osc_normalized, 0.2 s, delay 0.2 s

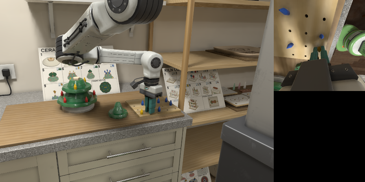R 569 -237 42, 0 0 -100, -99 -17 0, 13. Base. Camera -157 291 450, 80 -50 -34, -52 -85 2

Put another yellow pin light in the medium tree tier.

[0.001, 0.000, 0.073, 0.000, 0.000, 0.000, 0.80, 0.000, 0.000, 0.000]
